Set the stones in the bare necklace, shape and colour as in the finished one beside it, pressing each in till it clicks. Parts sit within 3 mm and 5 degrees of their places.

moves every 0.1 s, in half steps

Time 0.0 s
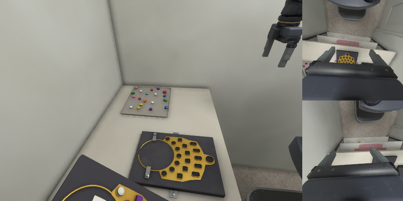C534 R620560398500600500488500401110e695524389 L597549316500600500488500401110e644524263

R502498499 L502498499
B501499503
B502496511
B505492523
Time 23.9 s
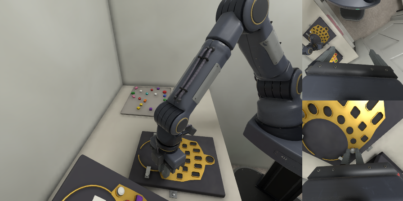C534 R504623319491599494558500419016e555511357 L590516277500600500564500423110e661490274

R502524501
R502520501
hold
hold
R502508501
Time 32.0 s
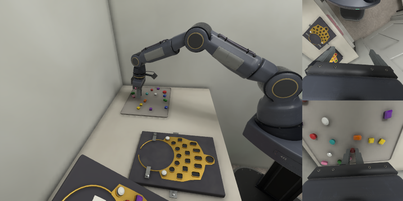C534 R476623440490600502480500402015e545534405 L589516277500600500564500423110e661490274

R522454457
R531456431
R541464411
R547474403500498500500
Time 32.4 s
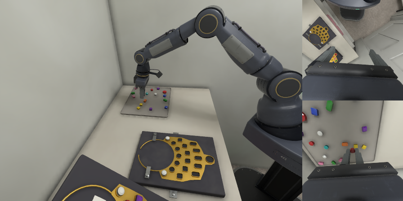C534 R483615425490599502480500402015e551520398 L589516276500600500564500423110e661490274

R548480401
R548484401498498499500
R545488402
R545490402
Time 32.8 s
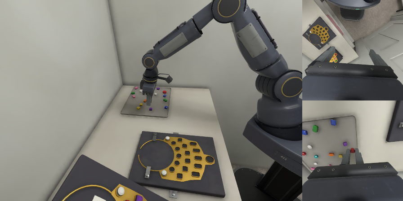C534 R492613403490599502481500402015e559508390 L589516277500600500564500423110e661490274

R545492402500498500500
R546494400
R546496400
R545498402500498500500
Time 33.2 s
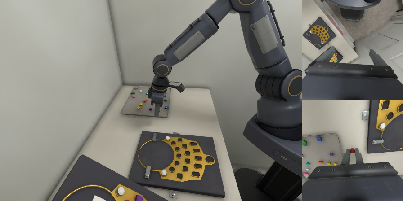C534 R502612382490599502482500402015e566502383 L589516276500600500564500423110e660490274

R548502401
R546504400
R545506402
R540512415500498500500
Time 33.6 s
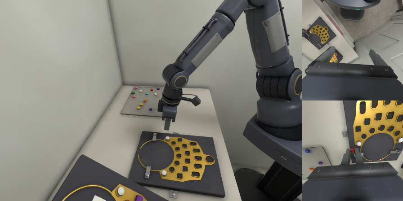C534 R511613360490599502483500401015e570499377 L589516276500600500564500423110e660490274

R534514430
R525514450
R517514470
R508508486
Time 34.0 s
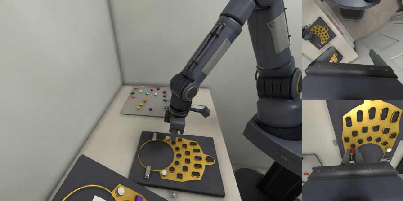C534 R516617351490599502483500401015e569499371 L589516276500600500564500423110e661490274

hold
hold
hold
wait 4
R502512501
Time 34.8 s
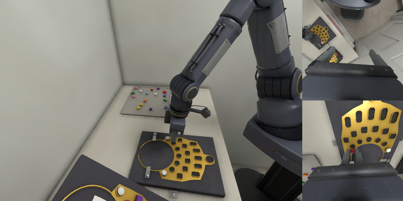C534 R516617351490599502484500401015e569499371 L589516276500600500564500423110e661490274

R502524501
R502522501
R502516501
R504514500
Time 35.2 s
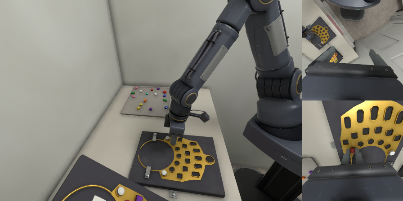C534 R516622351490599502484500401015e566501369 L589516276500600500564500423110e661490274

R503514499
R501518503500500500500
R501524503
R501522503
